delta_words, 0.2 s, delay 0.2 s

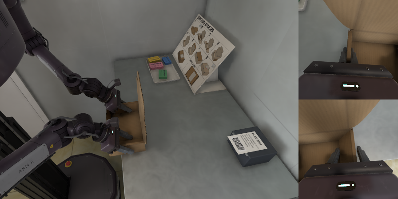R -91 618 364, 67 74 9, 13 1 -99, 56. L -113 631 567, 65 75 10, 15 0 -99, 9. Base. Camera 1456, -2 71 71, 100 2 0

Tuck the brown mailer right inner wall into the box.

R right 15 down 8 away 1 tipaway 0 close 1 L left 2 down 6 near 1 tipright 1 close 9 B500500500
